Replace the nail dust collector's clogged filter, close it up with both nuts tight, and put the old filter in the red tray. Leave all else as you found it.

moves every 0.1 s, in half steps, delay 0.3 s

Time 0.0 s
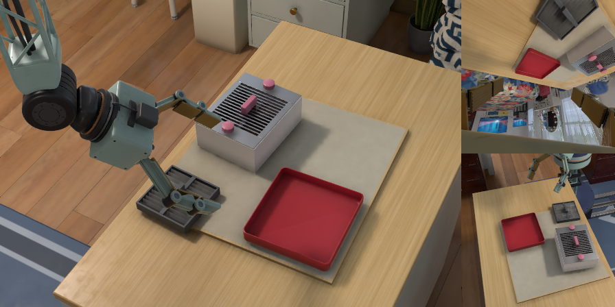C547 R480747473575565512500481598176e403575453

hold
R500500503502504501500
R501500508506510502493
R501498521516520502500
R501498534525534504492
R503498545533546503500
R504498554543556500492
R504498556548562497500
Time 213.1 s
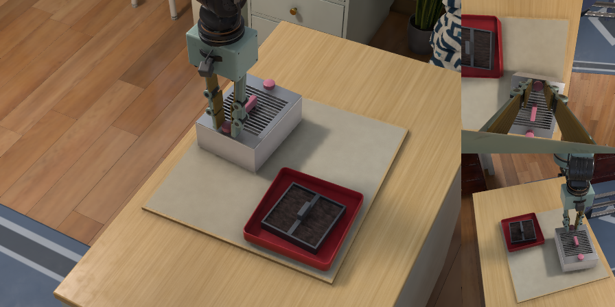C547 R484772528500600500414500551035e421603477

R500500500500414500500
R500500500500416500500
R500500500500416500500
R500500500500416500500
R500500500500414500500
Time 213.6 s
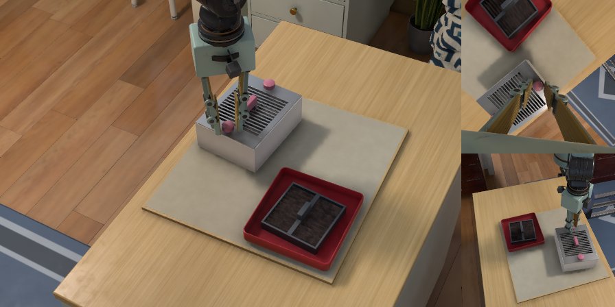C547 R484772528500600500403500476035e421603477

R500500500500414500500
R500500500500416500500
R500500500500416500500
R500500500500416500500
R500500500500416500500
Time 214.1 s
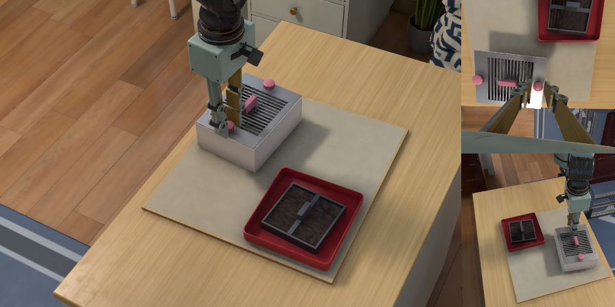C547 R484772528500600500447500415035e421603477

R500500500500416500500
R500500500500416500500
R500500500500416500500
R500500500500414500500
R500500500500414500500
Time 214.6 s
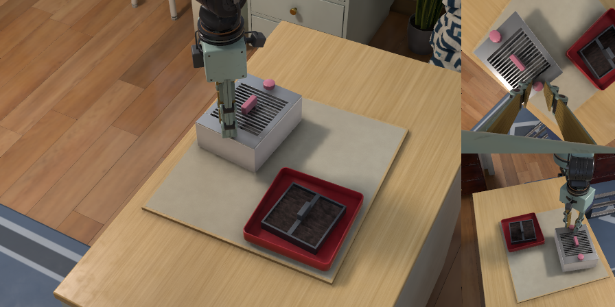C547 R484772528500600500521500402035e421603477

R500500500500416500500
R500500500500416500500
R500500500500416500500
R502500501500414500500
R502500501500414500500
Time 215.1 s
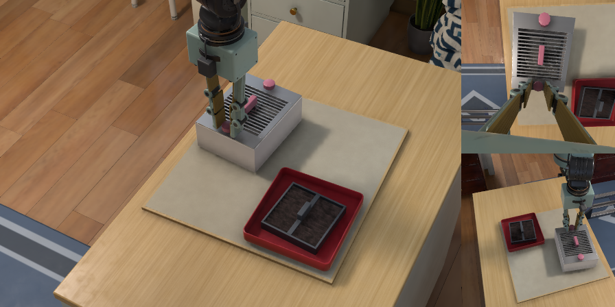C547 R484772528500600500584500445035e421603477

R500500500500416500500
R498500499500416500500
R500500500501416498500
R500500500501416498500
R501498498500416500500
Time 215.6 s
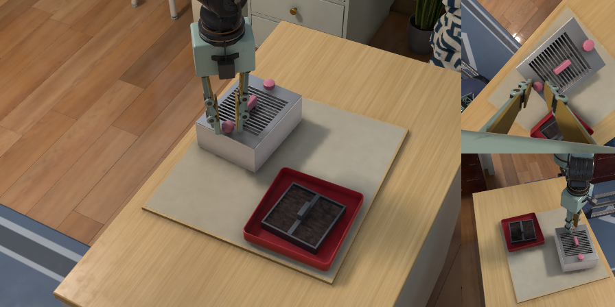C547 R484772528500600500598500520035e421603477

R500500500500414500500
R500500500500414500500
R500500500500422500500
R500500500500450500500
hold
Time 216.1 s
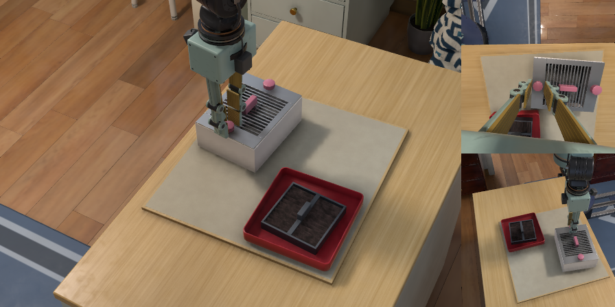C547 R484772528500600500556500583035e421602476

R500500500
R500500500500502500485
hold
R500500500
hold
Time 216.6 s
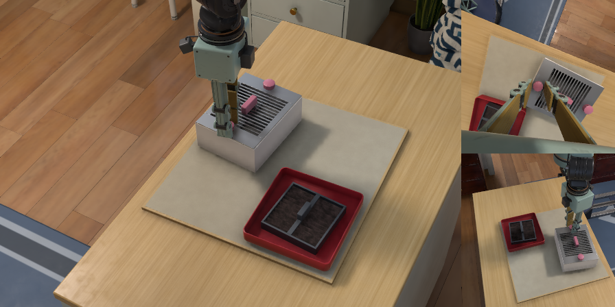C547 R484772528500600500529500596035e421603477

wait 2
R500500500500534500500
R500500500500568500500
R500500500500584500500
R500500500500584500500
R500500500500586500500
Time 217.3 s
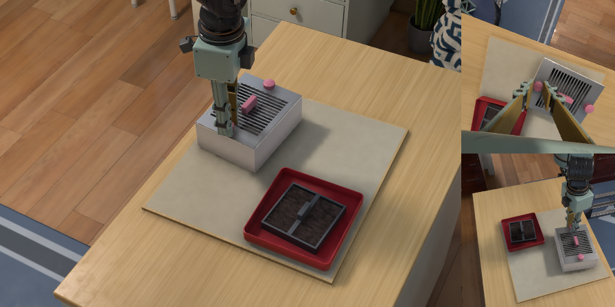C547 R484772528500600500537500593026e421603477

R502500501500586500500
R500500500500584500500
R500500500500584500500
R500500500500584500500
R502500501500586500500
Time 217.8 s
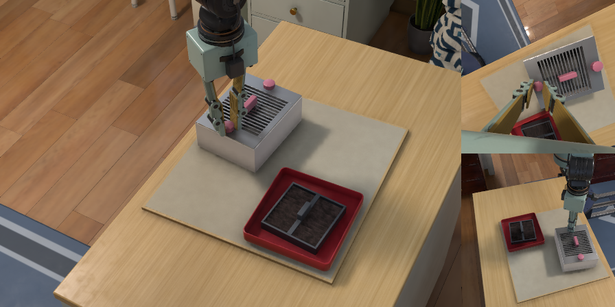C547 R484773528500600500592500540026e421602477

R502500501500586500500
R500500500500586500500
R500500500500584500500
R500500500500584500500
R500500500500584500500
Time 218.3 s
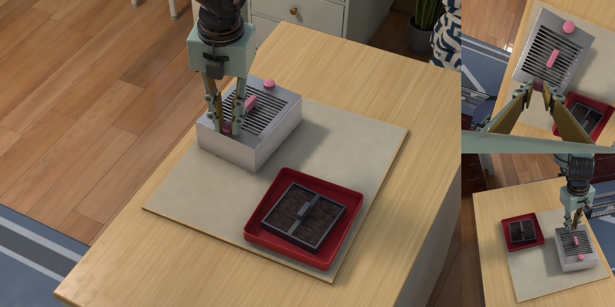C547 R484773528500600500593500464026e421603477

R500500500500584500500
R500500500502586501500
R500500500500586500500
R500500500500584500500
R500500500500584500500
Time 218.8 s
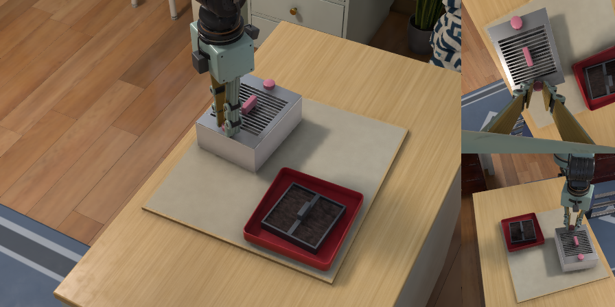C547 R484773528500600500542500409026e421603477

R500500500500584500500
R500500500501586498500
R500500500500586500500
R500500500500584500500
R500500500500584500500
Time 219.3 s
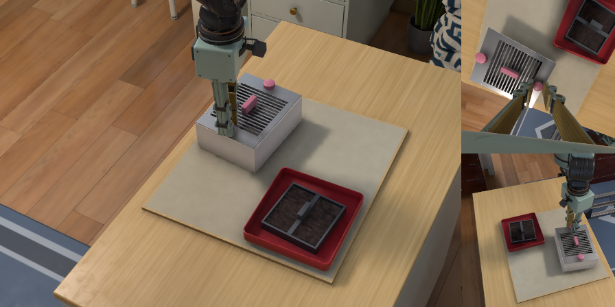C547 R484773528500600500467500406026e421603477

R500500500500584500500
R500500500501586498500
R500500500501586498500
R500500500500584500500
R500500500501584498500
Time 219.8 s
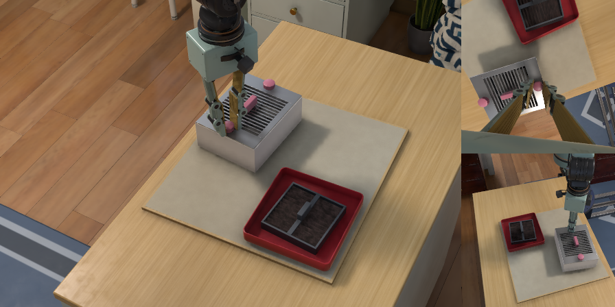C547 R484773528500600500410500456026e421603477

R500500500501586498500
R500500500500586500500
R500500500500566500510
R500500500500532500509
R500500500500508500500
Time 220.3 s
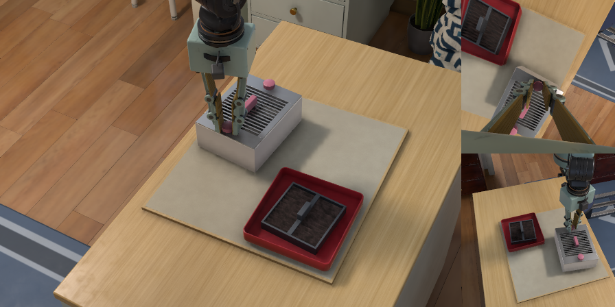C547 R484773528500600500405500532026e421603477

hold
hold
hold
R500500500500482500500
R500500500500448500500
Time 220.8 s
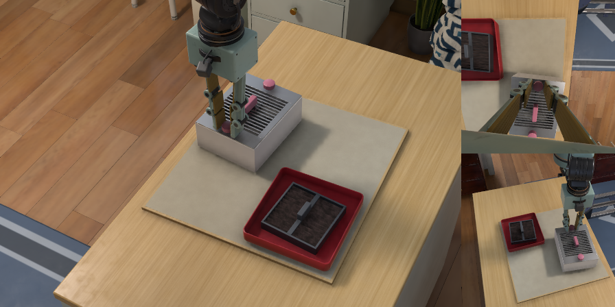C547 R484773528500600500419500559035e421603477

R500500500500422500500
R500500500500414500500
R500500500500414500500
R500500500500416500500
R500500500500416500500
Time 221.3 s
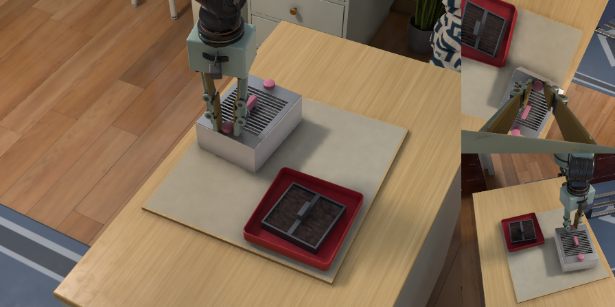C547 R484773528500600500403500523035e421603477

R500500500500414500500
R500500500500414500500
R500500500500416500500
R500498500500416500500
R500500500500414500500
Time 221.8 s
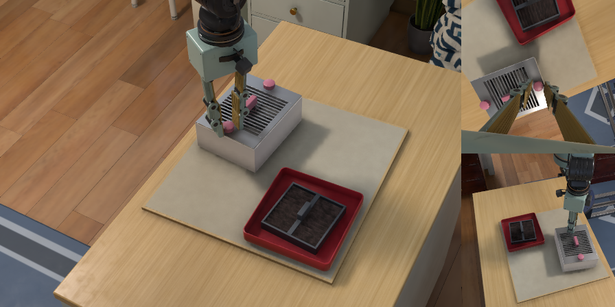C547 R484773528500600500415500448035e421603477

R500500500500414500500
R502500501500416500500
R500500500500416500500
R500500500500414500500
R500500500498414499500
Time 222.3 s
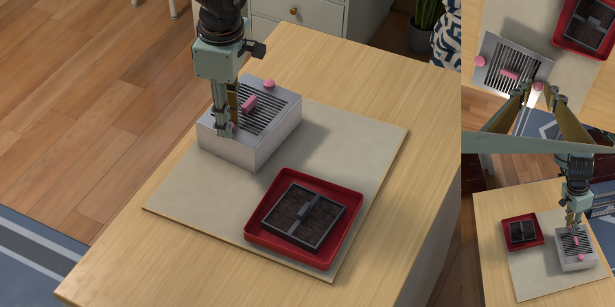C547 R484773528500600500476500403035e421603477

R500500500498416499500
R500500500500416500500
R500500500500414500500
R500500500500414500500
R500500500500416500500
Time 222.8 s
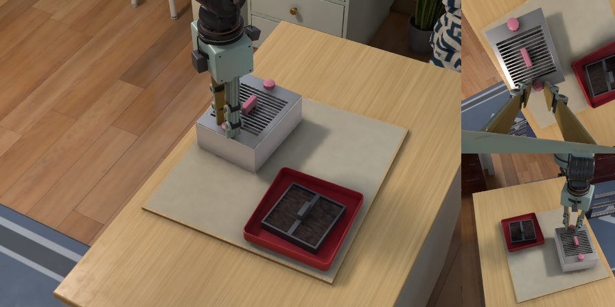C547 R484773528500600500551500414035e421603477

R501500498500416500500
R500500500500416500500
R500500500500414500500
R500500500500414500500
R500500500500414500500
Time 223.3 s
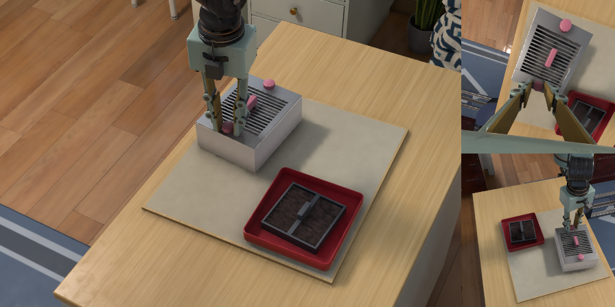C547 R484773528500600500597500475035e421603477

R500500500500416500500
R500500500500416500500
R500500500500414500500
R500500500500414500500
R500500500500416500500
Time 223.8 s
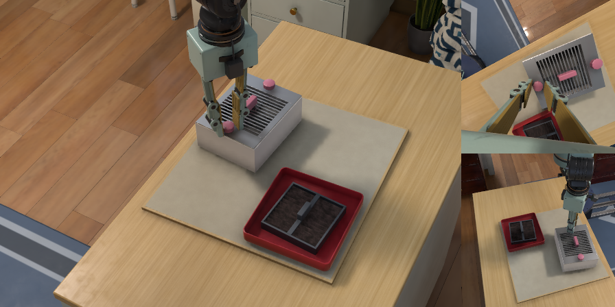C547 R484773528500600500587500550035e421603477

R500500500500416500500
R500500500500414500500
R500500500500414500500
R500500500500414500500
R500500500500424500500
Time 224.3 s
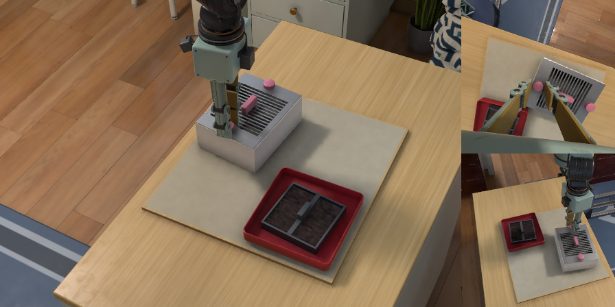C547 R484773528500600500526500596035e421603477

R502500501500454500500
hold
R500500500500498500500
R498500499501500498481
hold
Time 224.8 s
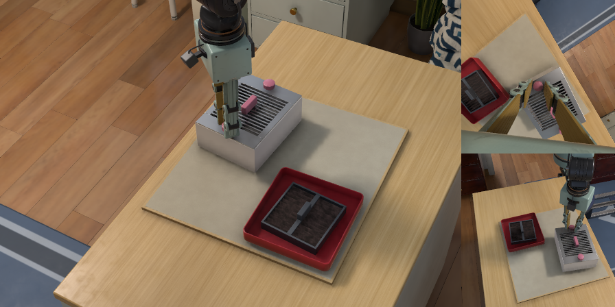C547 R484773528500600500467500594035e421603477

hold
hold
hold
hold
hold
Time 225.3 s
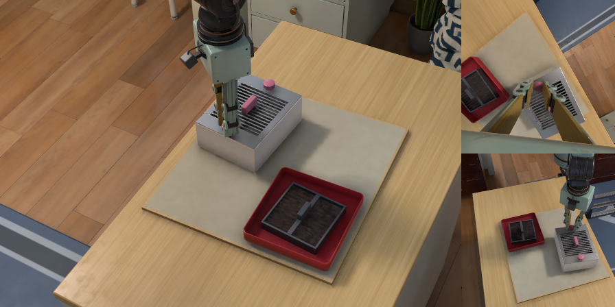C547 R484773528501600500467500594026e421602477

hold
R500500500499534502500
R500500500499568502500
R500500500500584500500
R500500500500584500500
R500500500500582500500
R500500500500564500500
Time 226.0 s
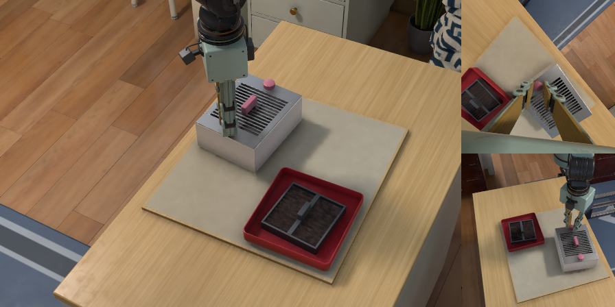C547 R484773528500600500490500600026e421603477

R500500500500544500500
R500500500500530500500
R500500500500528500500
R500500500500528500500
R500500500500528500500
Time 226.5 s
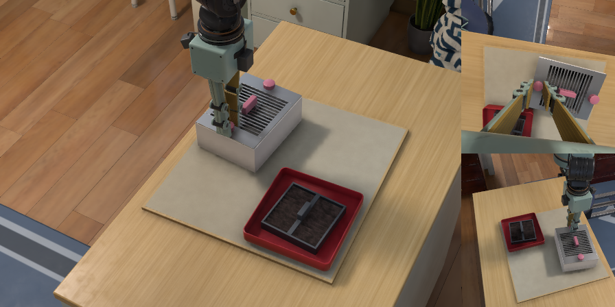C547 R484773528500600500550500586026e421603477

R500500500500526500500
R500500500500530500500
R500500500500550500500
R500500500500572500500
R500500500500582500500
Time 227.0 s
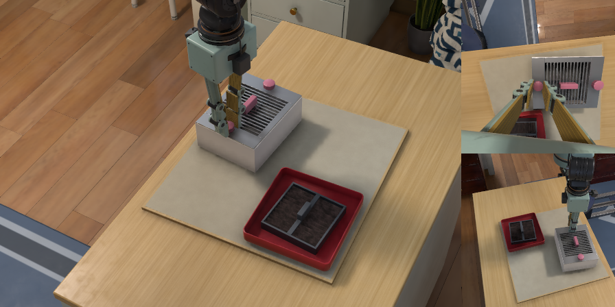C547 R484773528500600500570500571026e421603477

R502500501500584500500
R502500501500584500500
R502500501500582500500
R502500501500582500500
R502500501501584498500
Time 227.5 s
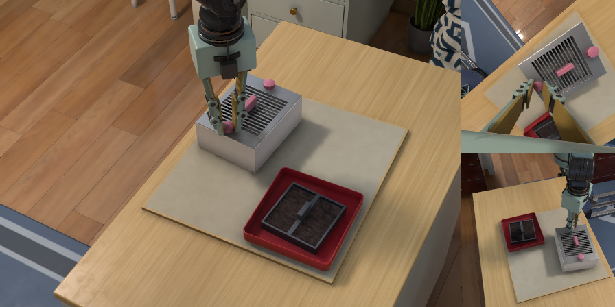C547 R484773528500600500599500517026e421603477

R502500501501584498500
R502500501501584498500
R502500501501582498500
R502500501501584498500
R502500501501584498500
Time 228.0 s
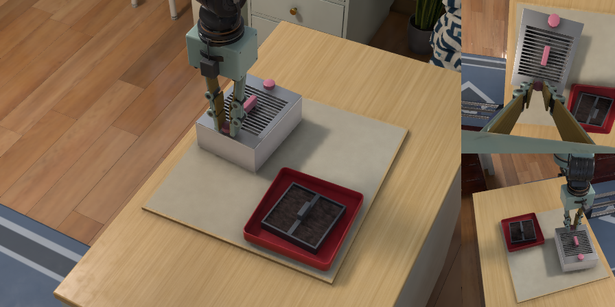C547 R484773528500600500583500444026e421603477

R502500501500584500500
R502500501500584500500
R502500501500574500500
R502500501500556500500
R502500501500542500500
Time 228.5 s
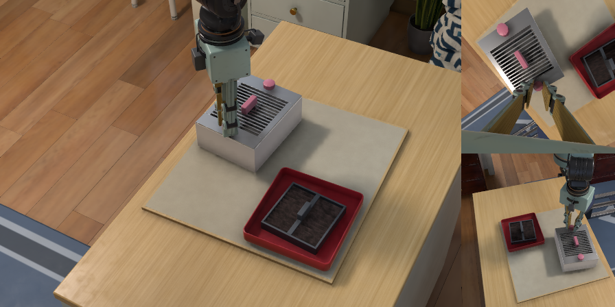C547 R484773528500600500521500402026e421603477

R502500501500538500500
R502500501500536500500
R502500501500536500500
R502500501500536500500
R502500501500536500500
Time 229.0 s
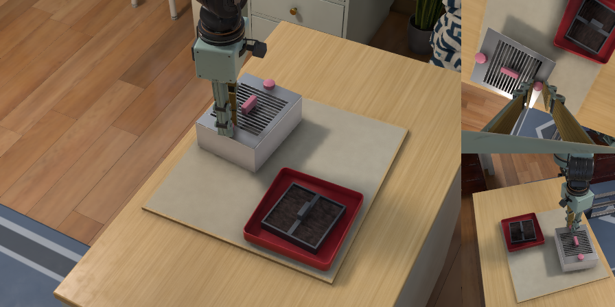C547 R484773528500600500470500405026e421603477

R502500501498536499500
R502500501498536499500
R500500500500536500500
R500500500500536500500
R500500500500536500500
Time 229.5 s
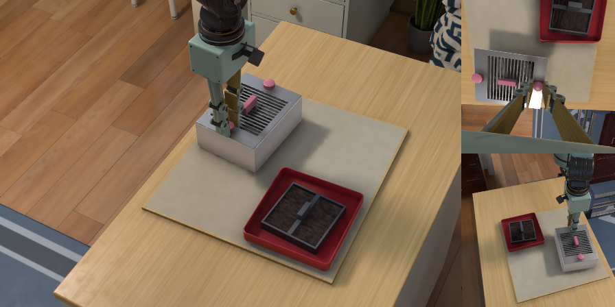C547 R484773528500600500440500420026e421603477

R500500500500536500500
R500500500500536500500
R500500500500538500500
R501500498500538500500
R501500498500538500500
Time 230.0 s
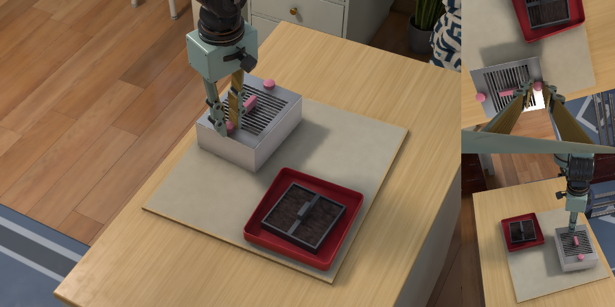C547 R484773528500600500417500444026e421603477

R500500500500538500500
R500500500500538500500
R500500500500534500500
R500500500500526500500
R500500500500496500500
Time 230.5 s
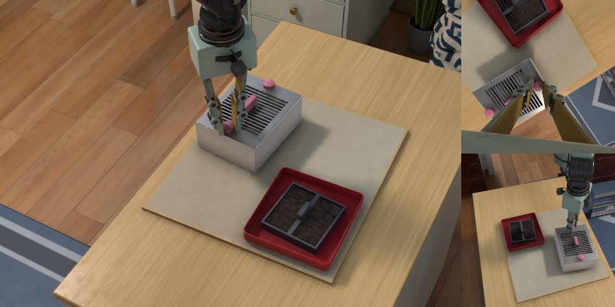C547 R484773528500600500404500473026e421603477

hold
hold
hold
R500500500500498500500
R500500500500498500514
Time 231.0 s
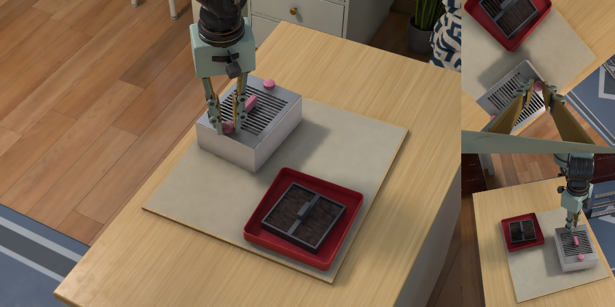C547 R484773528500600500401500484026e421603477

hold
hold
hold
hold
hold
R500490500
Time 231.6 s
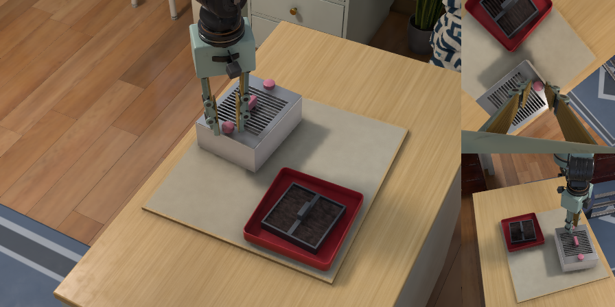C547 R484773528500600500401500483040e421603477

R500478500500500500505
R500456500502500497500
R500440500504500495526
R495422496509500489500
R492414494512500484533
R483418487513500483500
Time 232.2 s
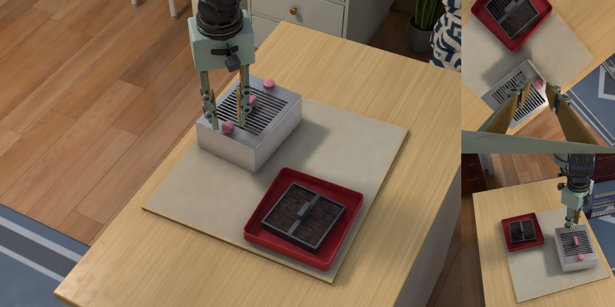C547 R484767528501600501401502483049e419600475

R478432483514500485536
R474448478513500487500
R471452475510500487535
R470460474509500489500
R468464473509500489536
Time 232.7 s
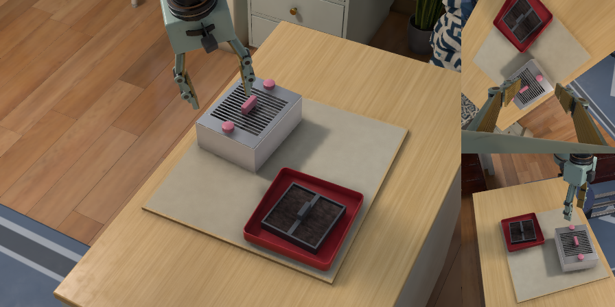C547 R480747526515598513403517484106e405582464

R466468471510500490500
R465470473510500490526
R471474475506500492500
R476478479505500494511
R483486487504500495500
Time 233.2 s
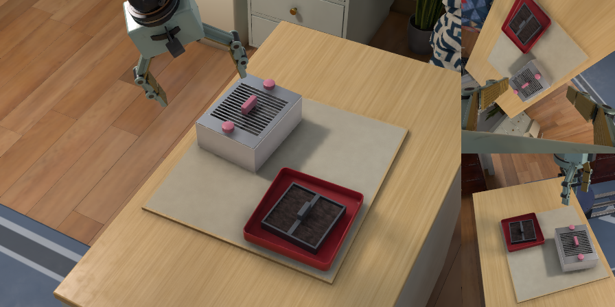C547 R472737518526594522405530487159e391569453

R489492491
R497496498500500500500
hold
hold
hold
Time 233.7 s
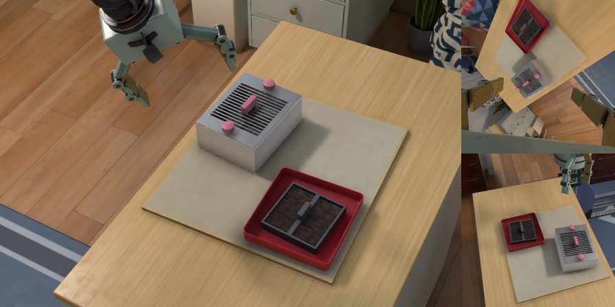C547 R467733515532591526407536488176e384563446

hold
hold
hold
hold
hold
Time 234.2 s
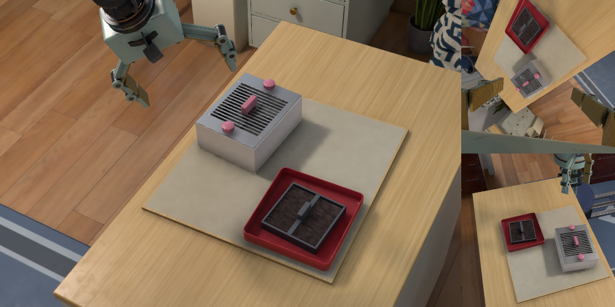C547 R467733514531591526407535488176e384563446

hold
hold
hold
hold
hold
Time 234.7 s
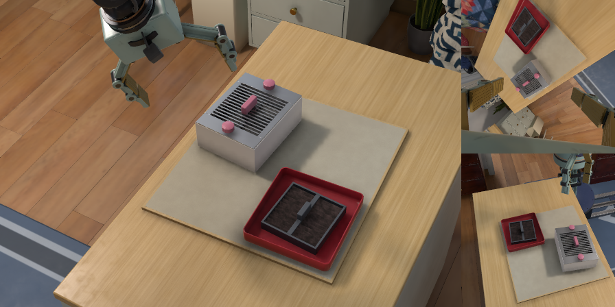C547 R467733514531591526407535488176e384563446

done
